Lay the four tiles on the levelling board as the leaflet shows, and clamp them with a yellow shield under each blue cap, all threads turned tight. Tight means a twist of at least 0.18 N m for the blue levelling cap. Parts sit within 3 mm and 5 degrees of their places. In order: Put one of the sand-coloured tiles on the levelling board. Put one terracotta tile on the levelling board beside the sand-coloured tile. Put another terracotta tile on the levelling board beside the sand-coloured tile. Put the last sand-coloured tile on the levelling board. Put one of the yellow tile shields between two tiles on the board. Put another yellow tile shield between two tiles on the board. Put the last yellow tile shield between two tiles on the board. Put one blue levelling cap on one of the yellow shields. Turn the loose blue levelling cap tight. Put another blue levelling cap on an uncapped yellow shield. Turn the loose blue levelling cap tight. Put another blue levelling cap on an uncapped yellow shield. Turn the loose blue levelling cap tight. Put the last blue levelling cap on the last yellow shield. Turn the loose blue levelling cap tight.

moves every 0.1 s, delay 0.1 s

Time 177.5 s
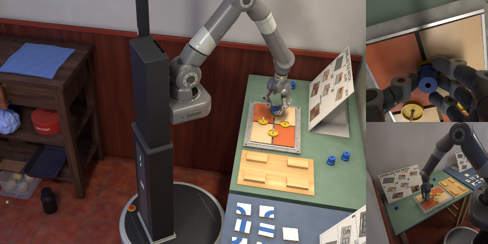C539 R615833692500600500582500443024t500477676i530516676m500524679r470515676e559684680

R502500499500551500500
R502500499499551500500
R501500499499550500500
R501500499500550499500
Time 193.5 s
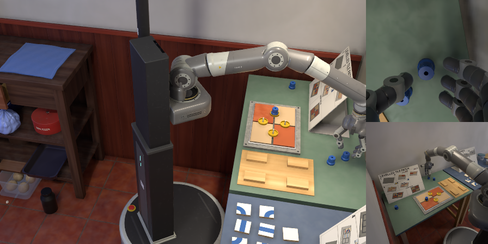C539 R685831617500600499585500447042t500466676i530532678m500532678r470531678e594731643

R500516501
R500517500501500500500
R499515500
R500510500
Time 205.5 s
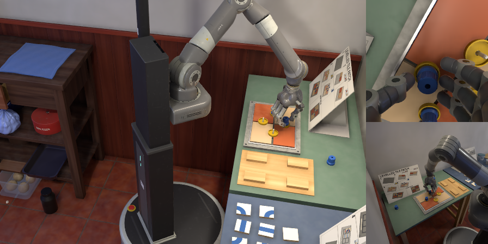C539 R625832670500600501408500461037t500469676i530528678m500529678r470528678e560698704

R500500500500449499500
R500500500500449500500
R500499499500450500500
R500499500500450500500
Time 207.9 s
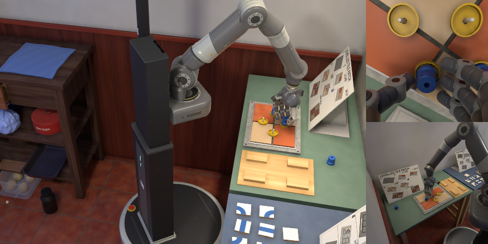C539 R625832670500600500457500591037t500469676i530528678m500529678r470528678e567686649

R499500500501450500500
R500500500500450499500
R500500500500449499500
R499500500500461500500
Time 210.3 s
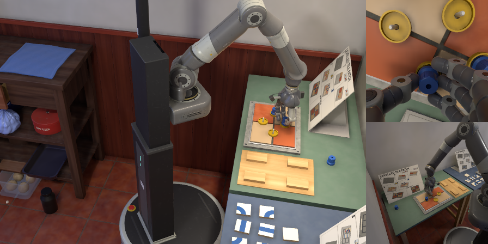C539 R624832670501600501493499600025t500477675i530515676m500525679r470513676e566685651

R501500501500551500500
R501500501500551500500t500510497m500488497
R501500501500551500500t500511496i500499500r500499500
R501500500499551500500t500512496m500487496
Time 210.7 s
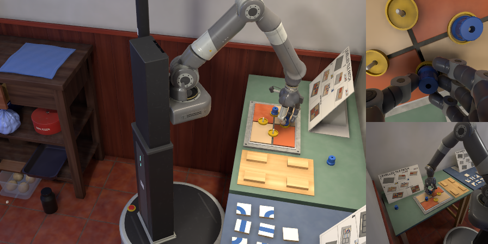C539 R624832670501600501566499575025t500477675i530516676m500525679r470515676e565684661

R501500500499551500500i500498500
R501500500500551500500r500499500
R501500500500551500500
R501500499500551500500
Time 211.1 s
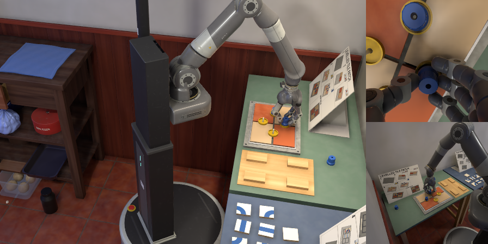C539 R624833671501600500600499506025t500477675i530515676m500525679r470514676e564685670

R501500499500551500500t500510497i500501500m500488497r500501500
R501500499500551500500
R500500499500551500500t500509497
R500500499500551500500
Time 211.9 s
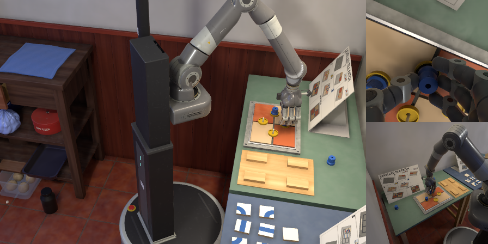C539 R625833671500600500504500400025t500477676i530516676m500525679r470514676e562690689

R499500499500551500500
R499501499500551500500
R499500500500551501500t500510497m500488497
R499500500500551501500i500499500
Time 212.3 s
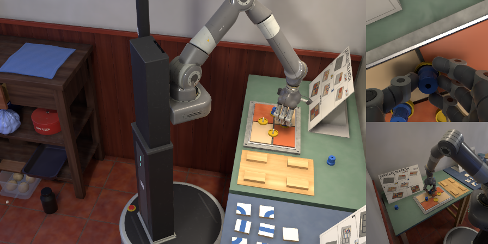C539 R625833670500600500432500426025t500477676i530516676m500525678r470514676e560695699

R499501500500551500500
R498501500500550500500
R499501500500550500500
R499501500500547500500t500509497
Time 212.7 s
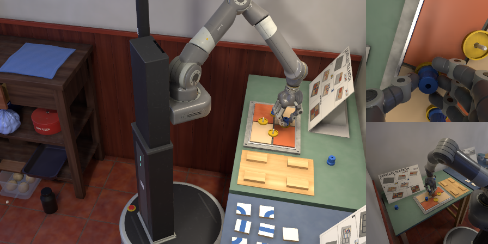C539 R625833670500600500400500496025t500477676i530515676m500525679r470514676e559702710

R499500501500529500500i500501500m500489497
Rt500508498i500501501r500501501
hold
hold
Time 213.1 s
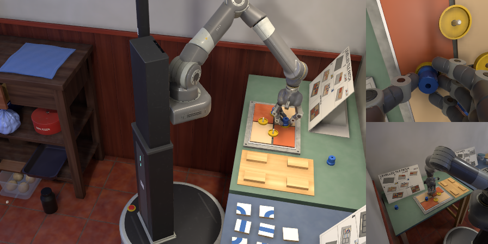C539 R625833670500600500409500541025t500477676i530516676m500525679r470514676e558708716

Rt500504499m500495499
Rt500501500i500499499m500501500r500499499
Rt500499500i500501499m500502500r500501499
R500501501t500497500i500503500m500503500r500503500
Rt500496499i500505500m500504499r500505500
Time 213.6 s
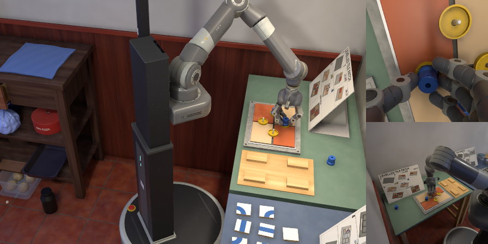C539 R625833670500600500409500541028t500475677i530516676m500527679r470515676e558708716

R500500500500500500500t500494499i500508501m500505500r500510501
Ri500508501m500501499r500509501
Rt500497500i500507501r500508501
hold
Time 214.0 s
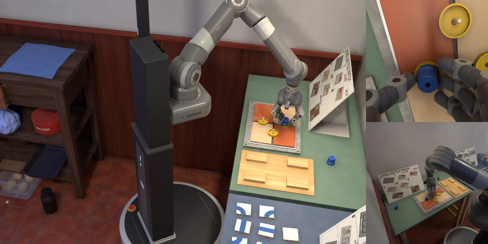C539 R625833670500600500409500541037t500470676i530524677m500530678r470525677e558708716

Ri500503501r500503501
R500500500500488500500
R500500500500467500500
R499500501500454500500
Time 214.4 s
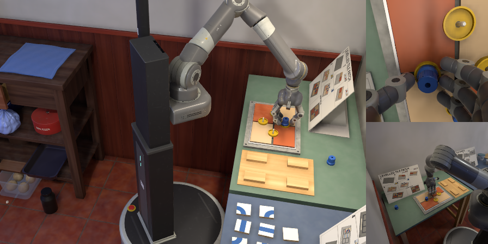C539 R625833670500600500404500527037t500469676i530528678m500529678r470528678e558707715

R499500501500450500500
R499500501500449500500
R499499501500449500500
R499499500500449500500
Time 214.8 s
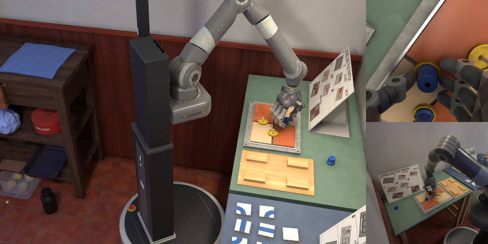C539 R625833671500600500413500451037t500469676i530528678m500529678r470528678e560699705

R498500499500449500500
R498500499500450500500
R499499499500450500500
R499499499500449500500
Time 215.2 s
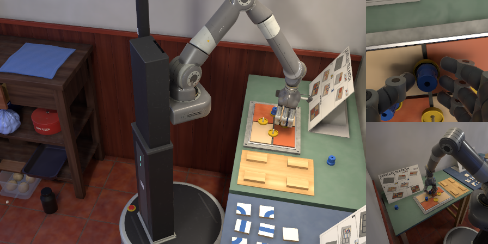C539 R624833671500600500473500404037t500469676i530528678m500529678r470528678e561692695

R499500498500450500500
R499500498500450500500
R500500498500449500500
R500500498500449500500
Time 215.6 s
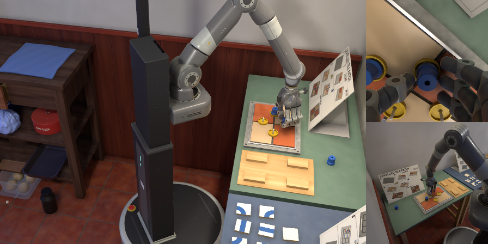C539 R624833670500600499550499413037t500469676i530528678m500529678r470528678e562688685

R501500498500450500500
R502500498500450500500
R502500498500450500500
R502500498500450500500
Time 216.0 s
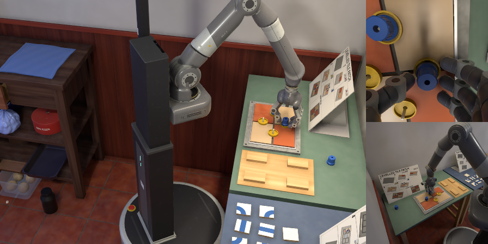C539 R624833669501600499597499474037t500469676i530528678m500529678r470528678e564686675

R503499499500450500500
R503499500500450500500
R503500501500449500500
R503500502500449500500
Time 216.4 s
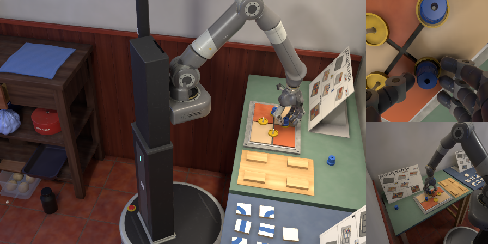C539 R626833669501600500586499550037t500469676i530528678m500529678r470528678e565685665

R503500502500450500500
R502500502500450500500
R501500503500450500500
R501500504500450500500
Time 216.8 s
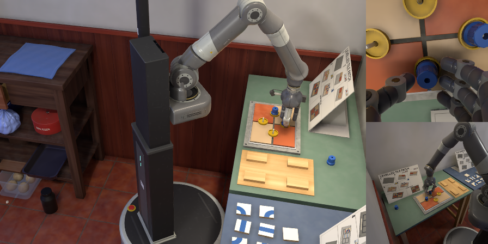C539 R627833670501600501525499597037t500469676i530528678m500529678r470528678e567686657

R500500504500449500500
R499500504500449500500
R498500504500450500500
R498500504500450500500
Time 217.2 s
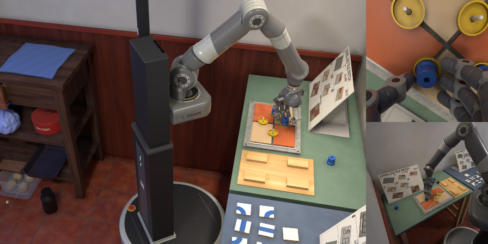C539 R627833672500600501449499586037t500469676i530528678m500529678r470528678e568687649

R497500503500449500500
R496501502500450500500
R495501501500450500500
R496500501500461500500
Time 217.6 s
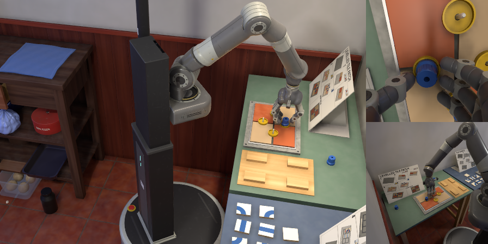C539 R625833673500600501403500524037t500469676i530528678m500529678r470528678e569689641

R499499500500482500500
R500500500
hold
hold
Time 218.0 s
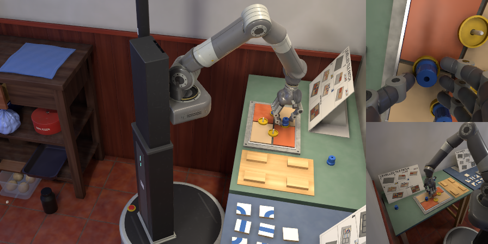C539 R624833673500600501400500498037t500469676i530528678m500529678r470528678e569690638

Rt500505500i500495500m500495500r500495500
hold
Rt500505500i500495500r500495500
Rt500505500i500495500m500495500r500495500
Rt500505500i500495500m500495500r500495500
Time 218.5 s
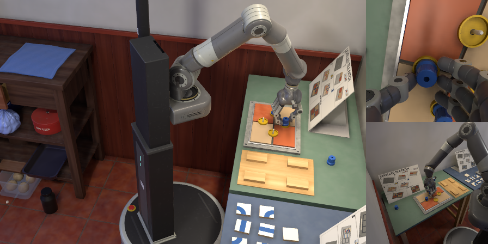C539 R624833673500600501400500499028t500473676i530524678m500525678r470524678e569690638

Rt500502500i500495500m500495500r500495500
Rt500499500i500495500m500495500r500495500
Ri500495500m500501500r500495500
Ri500495500m500501500r500495500
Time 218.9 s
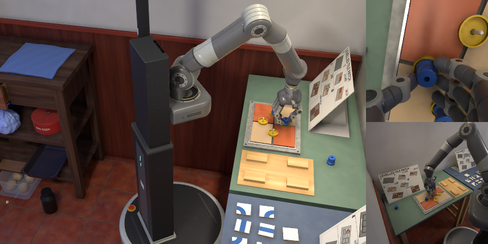C539 R624833673500600501400500499023t500475676i530518678m500521678r470518678e569690638

Ri500495500r500495500
Ri500495500r500495500
Ri500495500r500495500
Ri500499500r500495500
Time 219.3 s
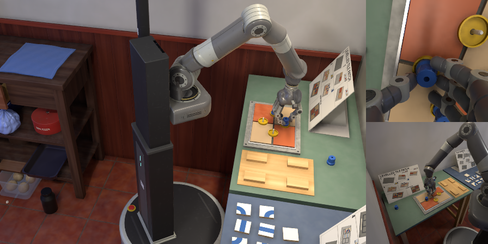C539 R624833673500600501400500499025t500474676i530513678m500522678r470513678e569690638

Rt500505498i500497498m500497499r500498499
Rt500512496i500494497m500494498r500496498
Rt500513496i500493497m500493498
R501499500500512500500t500513496m500493498r500496498
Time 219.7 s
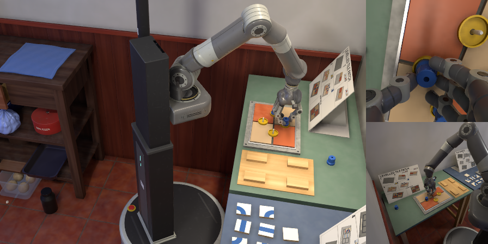C539 R624833673500600501400500499022t500476676i530511678m500521678r470508677e569690638

R503499500500534500500t500515494i500491496m500491497r500496498
R504500499500549500500t500517494i500490496m500490497r500496498
R505499498500553500500t500519492i500488495m500489496r500496498
R504499497499553500500t500521491i500487495m500487496r500496498
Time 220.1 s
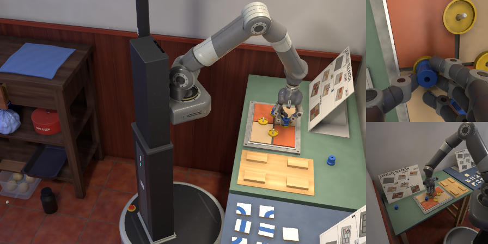C539 R626833673500600501409499543019t500478675i530511678m500520678r470504675e569689642

R504499496499553500500t500523490i500485494m500486495r500495498
R503499495500553499500i500485493
R502499495500553499500i500484493r500498499
R501499495499553500500
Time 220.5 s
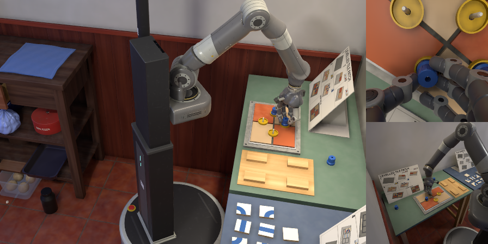C539 R627834671499600501470499595018t500479675i530512678m500521678r470499673e569688649

R499499495499553500500
R498499495499553499500
R497499496499553499500
R497499496499553500500
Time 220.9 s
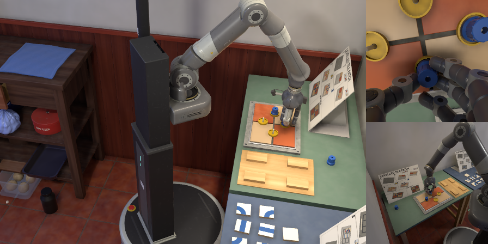C539 R627834669499600501550499587018t500479675i530512678m500521678r470498673e568686656

R496499497499553501500
R496499498499553501500
R495499499498553500500e494500527
R495499500498553501500e494500528
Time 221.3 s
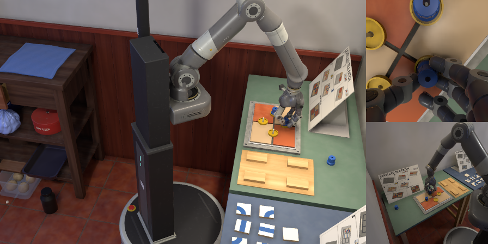C539 R625834668500600502598500522018t500479675i530512678m500521678r470498673e566686664

R495499501499553501500e495501526
R496499502499552501500
R496499503499552501500
R497499504500553501500
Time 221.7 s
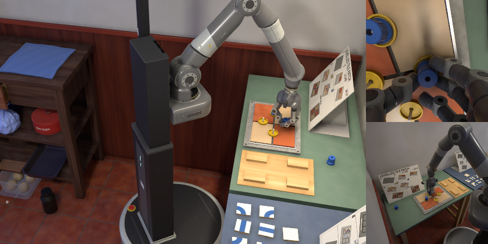C539 R623834668500600501583500444018t500479675i530512678m500520678r470498673e564686675

R498499505500553501500
R499499505500553502500
R500499505500553501500
R501499505500553501500
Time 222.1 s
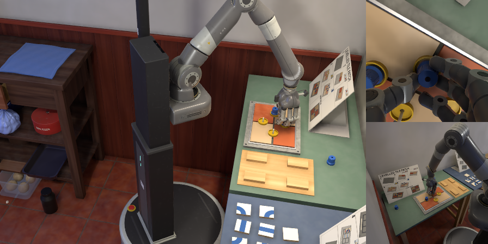C539 R622834670500600500515500401018t500479675i530512678m500521678r470498673e561688687

R502499505501553501500
R503499504501553501500
R504499504501553501500
R504499503500553500500
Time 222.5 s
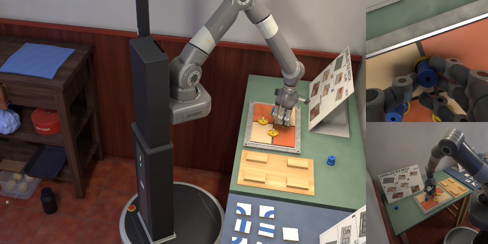C539 R623834672500600500437500422018t500479675i530512678m500521678r470498673e560694699

R505499502500553500500t500521490i500483492m500484494
R505499501501553500500
R505499500501553499500t500518492i500484493m500485495r500501501
R504499500501541499500t500519492i500485494m500484494
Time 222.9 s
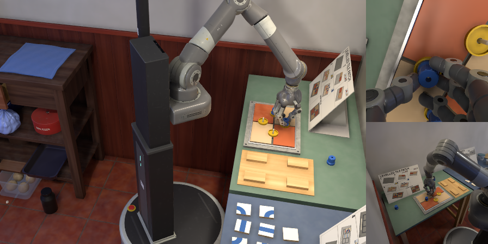C539 R625834673499600500400499493019t500480675i530512678m500522678r470498673e558703711

R501499502501520500500t500519492i500486493m500480493r500501500
Rt500521491i500487494m500477492r500498499
Ri500489495
hold
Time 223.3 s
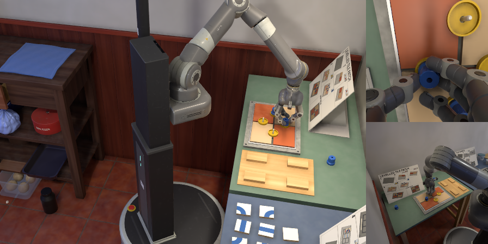C539 R626834672500600500405500530020t500481674i530507677m500524679r470499673e558708715

Rt500510496i500494497m500488496r500499500
Rt500500499i500500499m500500501r500501500
Rt500499500i500502500m500502500r500503501
Rt500498500i500503500m500503500r500505501
Rt500497500i500504500m500503499r500506501
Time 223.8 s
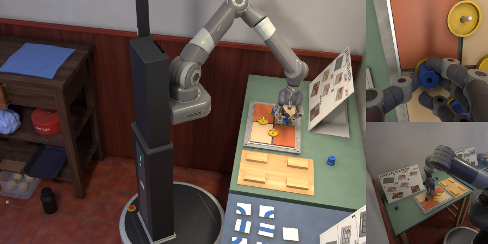C539 R626834672500600500405500530024t500479675i530508677m500526679r470499673e558708715

R499499503t500491500i500512500m500507499r500515502
Rt500483500i500523500m500511499r500523503
Rt500488501i500525500m500507499r500525504
Rt500495501i500522500m500501500r500519503
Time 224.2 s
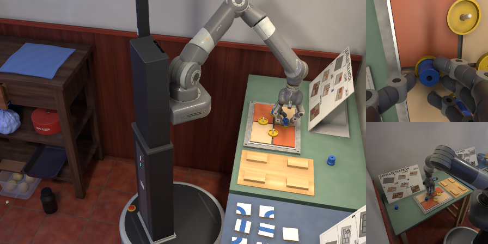C539 R626834673500600501405500530043t500468675i530523677m500534678r470516675e558707715

Ri500507501m500496500
R499496499i500499501r500505501
R499489500
R502483495500495500500
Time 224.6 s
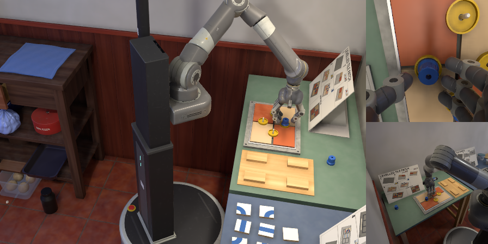C539 R626832673500600500405500530043t500466676i530534678m500532678r470530678e558707715

R507479488500486500500i500498500
R514482478500473500500
R521490468500461500500
R525497462500454500500
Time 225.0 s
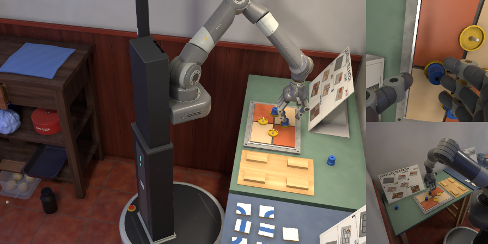C539 R630825666500600500400500500042t500466676i530532678m500532678r470531678e558701709

R526499460500451500500
R525499460500450500500
R526499460501450499500
R526500459501450499500
